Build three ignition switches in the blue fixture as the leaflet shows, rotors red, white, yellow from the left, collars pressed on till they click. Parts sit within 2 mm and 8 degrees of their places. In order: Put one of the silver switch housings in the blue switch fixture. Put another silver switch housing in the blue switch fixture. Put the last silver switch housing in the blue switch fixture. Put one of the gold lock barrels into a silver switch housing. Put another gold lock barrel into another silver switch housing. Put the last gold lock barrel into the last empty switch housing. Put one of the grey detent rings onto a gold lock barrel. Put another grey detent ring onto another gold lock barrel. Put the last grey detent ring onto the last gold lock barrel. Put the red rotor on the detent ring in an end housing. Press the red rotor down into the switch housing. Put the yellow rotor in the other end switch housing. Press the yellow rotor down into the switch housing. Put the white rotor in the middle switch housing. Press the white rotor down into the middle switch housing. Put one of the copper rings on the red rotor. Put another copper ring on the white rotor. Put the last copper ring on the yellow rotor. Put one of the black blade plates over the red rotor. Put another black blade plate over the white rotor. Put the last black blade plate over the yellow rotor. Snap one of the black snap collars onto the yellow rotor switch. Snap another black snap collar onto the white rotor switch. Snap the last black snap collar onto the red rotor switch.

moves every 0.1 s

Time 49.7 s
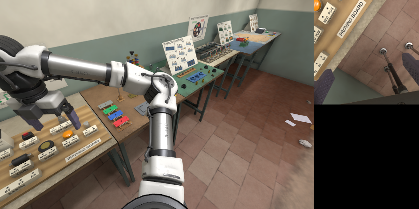C541 R422586316501600500600499504110e504561335

hold
R500497500
R500491500e500491500
R500482500e500482500
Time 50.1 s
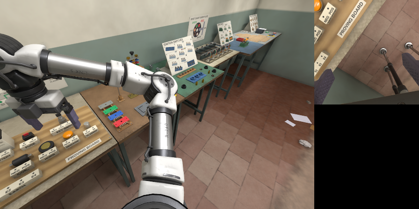C541 R422585315501600500600499505110e504561335

R500475500e500476500
R500473500e499475500
R500473500e499475500
R500475500e500475500
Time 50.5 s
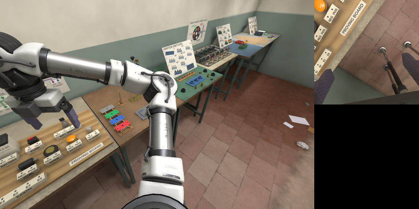C541 R422584316501600500600499504110e504561335

R500479500e501477500
R500487500e501483501
hold
hold
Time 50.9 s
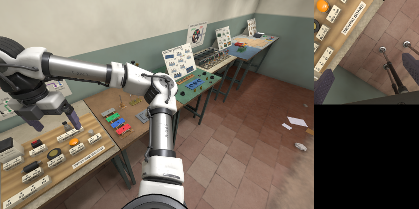C541 R422587316501600500600499504110e504561335

hold
hold
hold
hold
B501499501
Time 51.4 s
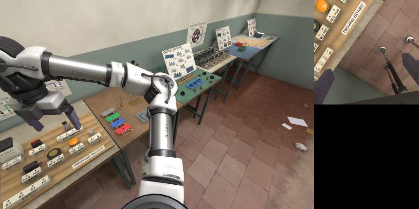C541 R422586316501600500600499504110e504561335

B504496503
B507492506
B511488508
B514485511
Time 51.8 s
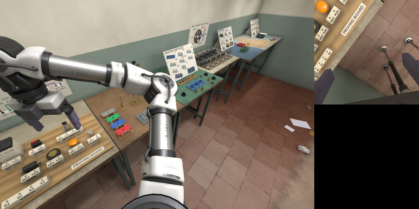C541 R422586316501600500600499504110e504561334

B517482513
B520479515
B523476517
B527473520
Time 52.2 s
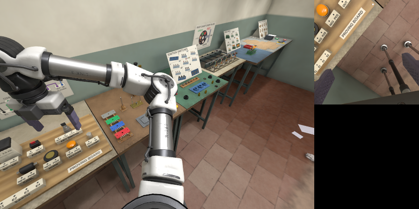C541 R422586316501600500600499504110e504561334

B529470522
B532468524
B534465526
B536463528
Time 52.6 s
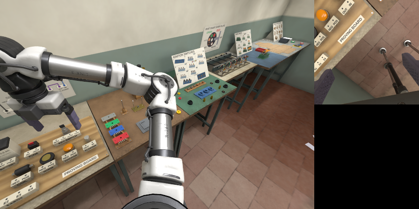C541 R422586316501600500600499504110e504561333

B538461529
B540459530
B542458531
B543456533
